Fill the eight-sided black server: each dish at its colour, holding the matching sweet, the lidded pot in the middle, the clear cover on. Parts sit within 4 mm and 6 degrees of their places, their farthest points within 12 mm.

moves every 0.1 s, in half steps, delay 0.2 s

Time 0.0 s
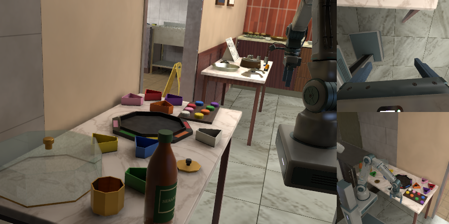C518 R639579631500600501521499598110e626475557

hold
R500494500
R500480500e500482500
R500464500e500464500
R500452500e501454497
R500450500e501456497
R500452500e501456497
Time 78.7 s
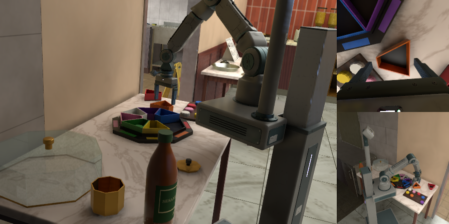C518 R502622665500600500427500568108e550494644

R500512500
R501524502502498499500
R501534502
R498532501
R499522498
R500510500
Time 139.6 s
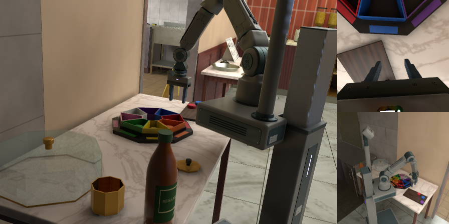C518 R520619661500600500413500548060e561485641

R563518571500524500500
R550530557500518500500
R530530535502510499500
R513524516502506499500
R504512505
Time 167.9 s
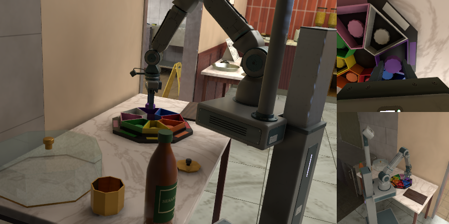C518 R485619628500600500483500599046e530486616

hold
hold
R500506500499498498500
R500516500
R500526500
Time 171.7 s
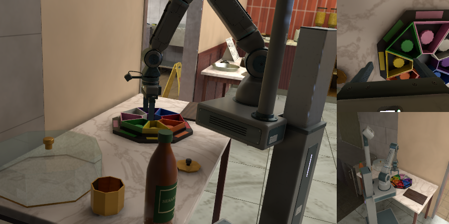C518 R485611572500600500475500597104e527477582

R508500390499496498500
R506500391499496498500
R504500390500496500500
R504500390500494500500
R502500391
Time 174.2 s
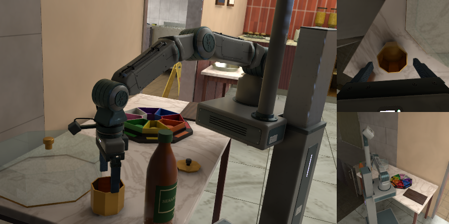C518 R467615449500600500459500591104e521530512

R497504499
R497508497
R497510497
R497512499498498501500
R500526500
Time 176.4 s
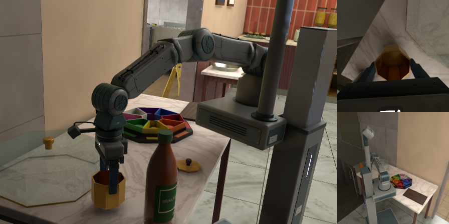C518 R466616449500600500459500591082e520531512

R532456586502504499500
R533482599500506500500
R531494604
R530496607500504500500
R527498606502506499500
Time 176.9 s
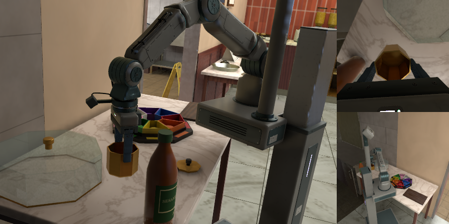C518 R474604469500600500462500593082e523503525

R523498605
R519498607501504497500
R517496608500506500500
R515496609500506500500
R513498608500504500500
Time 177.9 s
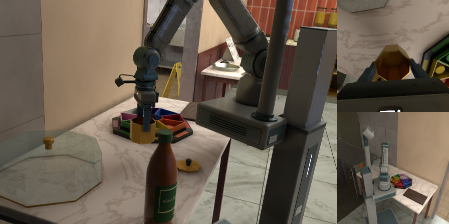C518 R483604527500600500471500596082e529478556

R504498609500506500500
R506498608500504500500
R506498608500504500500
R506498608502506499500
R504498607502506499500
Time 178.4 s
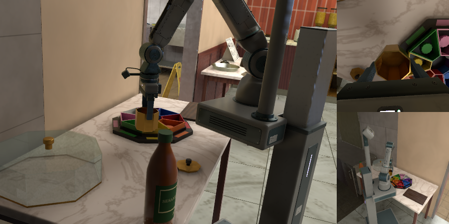C518 R485604556499600500475500597082e531473572

R506498606500504500500
R506498608500504500500
R509498609500506500500
R509500605500506500500
R510504591500504500500
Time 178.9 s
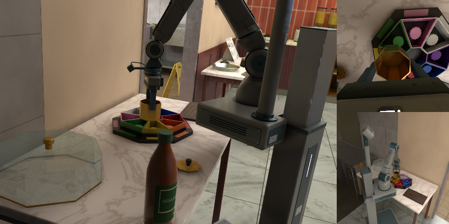C518 R486604586500600500479500598082e534472587

R509510572500504500500
R506514545
R502516521
R500510506
hold
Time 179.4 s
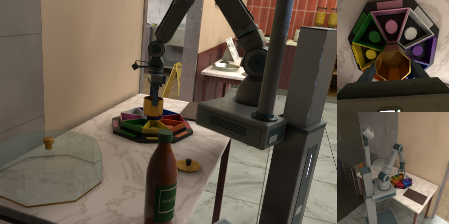C518 R489607605500600500483500599082e535473599

hold
hold
R501504497
R500512496
R499518498
R500520500
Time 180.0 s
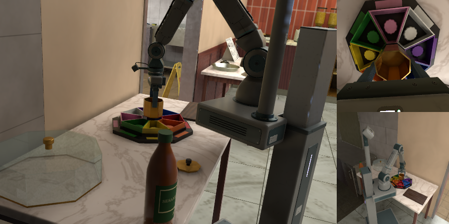C518 R489609605500600500483500598082e534475600

R500522500
R502526499
R500528500
R500528500500498500500
R500524500
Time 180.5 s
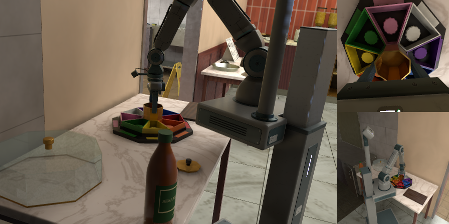C518 R489615605500600500483500599082e529478600

R500520500
R501512502
R501508502500500500514
R500504500
hold
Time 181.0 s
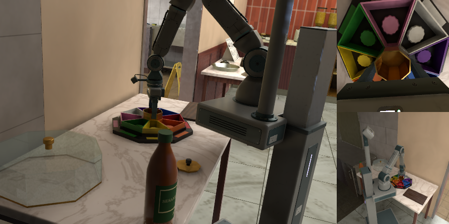C518 R488621605500600500482500598082e525483601

hold
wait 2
R502490499
R502476499
R500456500
R501442502
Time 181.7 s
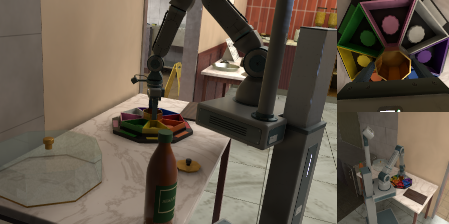C518 R488621605500600500482500598096e525482601

R502454499
R505476491500500500460
R510492472500502500460
R518498449500502500460
R527498424502500499478
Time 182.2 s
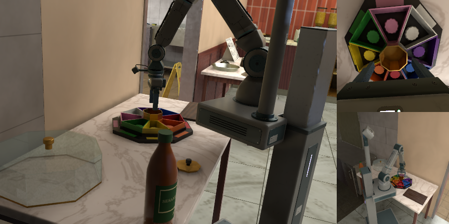C518 R489610604500600500482500598094e533475600

R530500405
R528500397500500500500
R528500397
R528500397500502500500
R528500395
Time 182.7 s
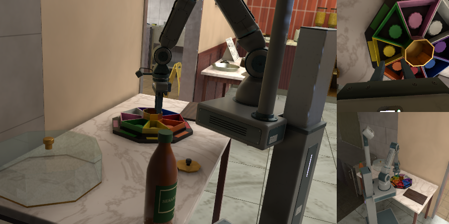C518 R495610583500600501483499598041e533472586

R528500395
R531500398
R534500399499502498500
R537500398
R541504400
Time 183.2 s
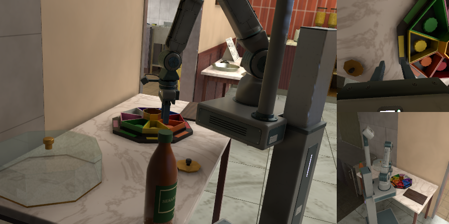C518 R502610555500600501484499599041e535471567

R547512406
R551528414
R554544421
R553556430500502500500
R551556442
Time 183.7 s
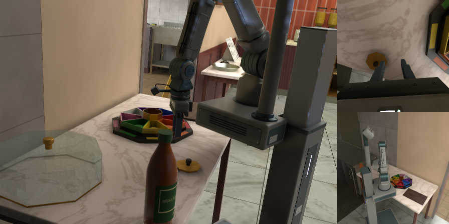C518 R514613529500600501485499599041e539473548

R537540463
R521522483
R508510494
hold
hold
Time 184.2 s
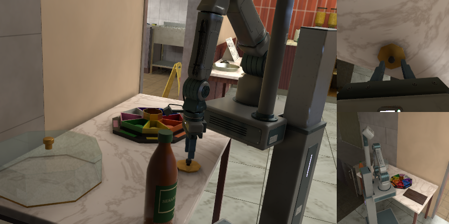C518 R525624516500600501485499599041e540481531

hold
R497504499498500501500
R494508496
R494512496
R496518500498500501500
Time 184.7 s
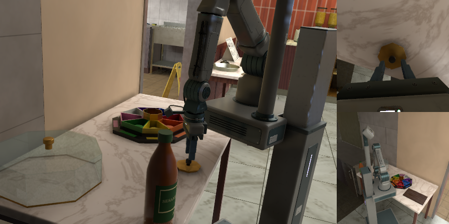C518 R525625515500600500486500599041e539482530

R498528501
R500532500
R500524500
R500510500
R501502502
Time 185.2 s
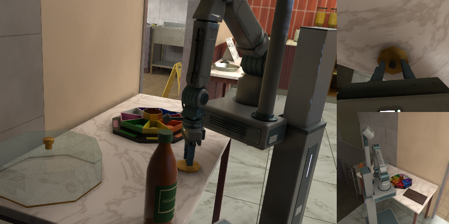C518 R524631515500600499486501599041e536487527

hold
R500500500500500500476
R500500500
hold
hold
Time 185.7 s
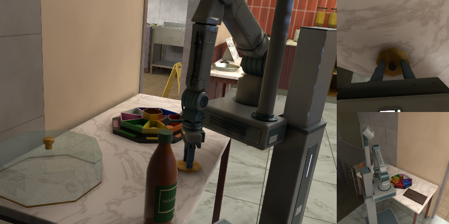C518 R524633515499600499486501599041e535488526

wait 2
R501490502
R501474502502500499500
R501448502
R498424505
R490412524500502500500
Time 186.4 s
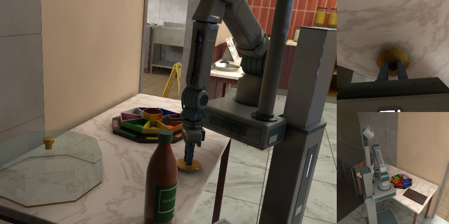C518 R524630515500600500486500599019e536486528

R481412547500504500500
R472426568500504500500
R466444584500506500500
R460470597502508499500
R458488602502508499500
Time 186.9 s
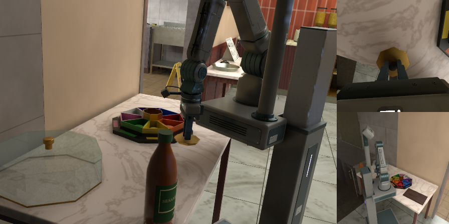C518 R520609524500600500488500599019e546469546

R458498602500508500500
R458500602500508500500
R459500604500508500500
R458500602500508500500
R458498602500508500500
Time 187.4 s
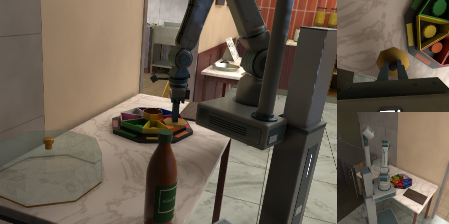C518 R510605551500600500495500600019e542466564

R459498604500508500500
R457500605501510502500
R458500602501510502500
R458500602500508500500
R461500599502508499500
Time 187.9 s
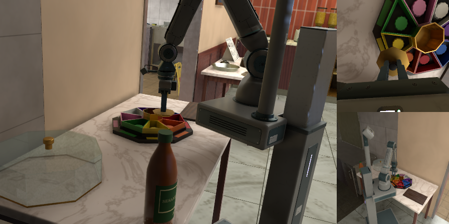C518 R499605579500600500503500600019e538468581

R466504584502506499500
R474510561500504500500
R486516534
R495518513501502502500
R499510503
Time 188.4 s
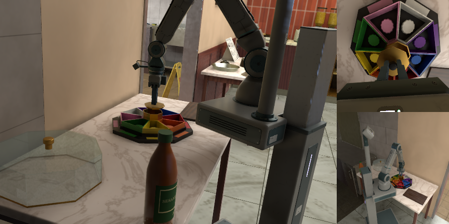C518 R489607603501600500509500600019e534473595

hold
hold
R502500499
hold
R498504501
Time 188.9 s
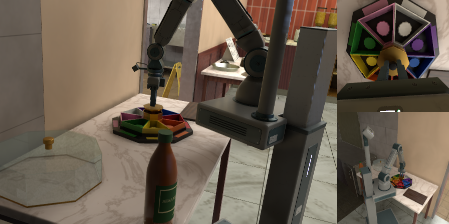C518 R489609605500600500510500599019e532475596

R496510502499500498500
R498514501501500497500
R500514500
R502512499
R500510500
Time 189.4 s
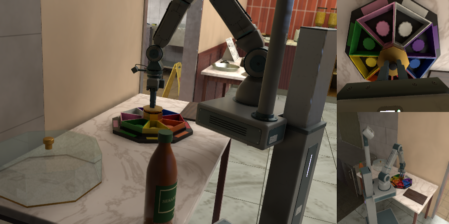C518 R488611605501600500510500599019e530476596

R500508500
R500508500500500500516
hold
hold
hold
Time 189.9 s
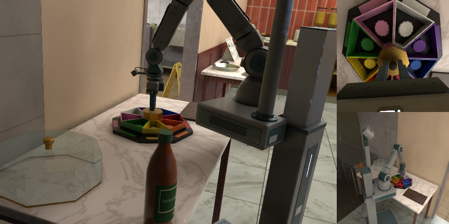C518 R488614605501600501510499599035e528478596

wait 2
R500490500
R499476498498500501500
R496454495
R488434492498500501519
R468436481
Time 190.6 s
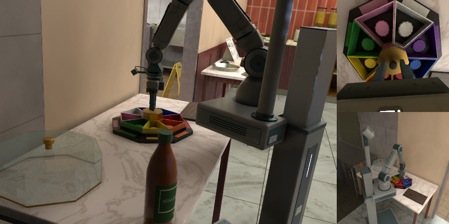C518 R488612605501600500510500599035e530477596

R445450467500502500500
R426474453
R416492444
R413502443
R411502444
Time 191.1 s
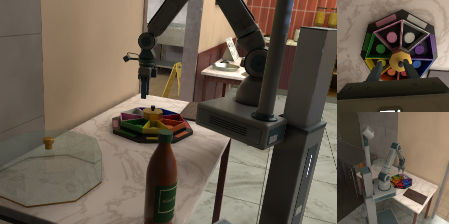C518 R477598598500600500511500599054e533473591

R411500444500502500500
R413500443
R422508448
R434514456
R455518471
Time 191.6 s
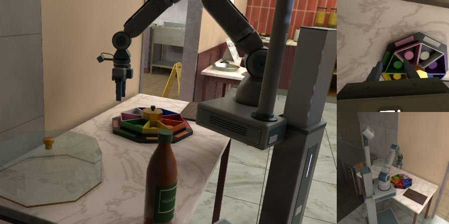C518 R451599581501600500512500599054e517486582

R477516486
R492510497
hold
R500500500
hold
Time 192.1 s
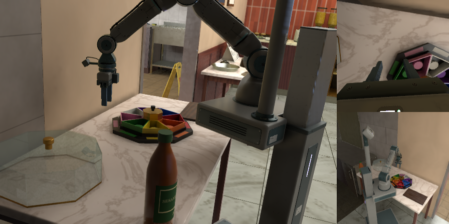C518 R443602576501600500512500599054e513492580

B500500501
B500500511
B500500528
R501500497 B500500543
B500500543
R501500497 B500500529
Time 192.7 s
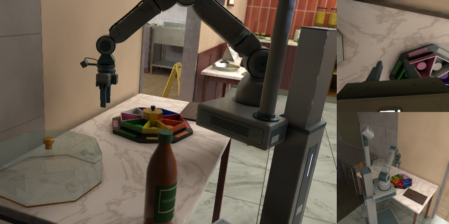C518 R442602568501600499507501600054e512492578

B501500512
R500500506500502500500 B506500512
R500500504 B514500527
R498500496 B522501545
B528501555
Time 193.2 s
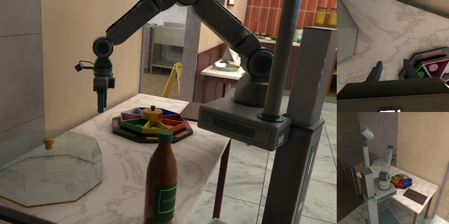C518 R442602554501600500497500600054e511492569

B531501559
B532501561
B530501561
B525501554
B519501541
